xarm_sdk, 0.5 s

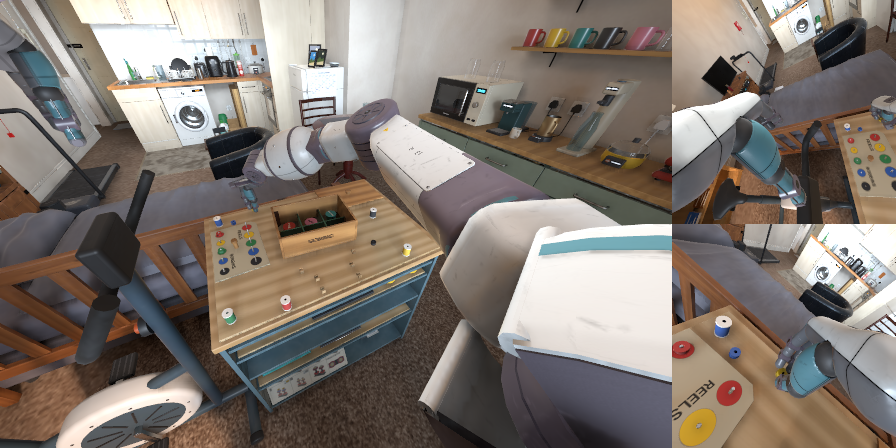R 971 -392 61, 0 -1 -100, 99 -13 0, 11, tips 22 43 153, 34 75 155, 9 74 155. L 831 -42 491, 0 0 -100, -100 0 0, 119, tips 22 14 152, 30 -130 154, 6 -130 154. Camera 179 -62 620, 52 -56 -64, -73 -68 0
right.set_servo_cartesian([971.1, -392.5, 60.7, 179.8, 0.4, 82.6])
right.set_gripper_position(78)
right.move_thumb(21.7, 43.0, 153.4)
right.move_index(34.0, 75.0, 154.8)
right.move_middle(9.2, 73.7, 154.6)
left.set_servo_cartesian([831.1, -41.5, 491.3, -179.8, 0.0, -89.9])
left.set_gripper_position(850)
left.move_thumb(21.5, 13.5, 151.9)
left.move_index(29.9, -129.6, 153.6)
left.move_middle(5.8, -130.1, 154.5)

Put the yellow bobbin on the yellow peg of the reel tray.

right.set_servo_cartesian([934.8, -275.1, 79.9, 180.3, 0.0, 99.2])
right.set_gripper_position(0)
right.move_thumb(21.6, 48.9, 151.0)
right.move_index(33.6, 72.7, 154.2)
right.move_middle(8.9, 70.5, 153.4)
left.set_servo_cartesian([831.6, -41.2, 491.2, -179.8, 0.0, -89.9])
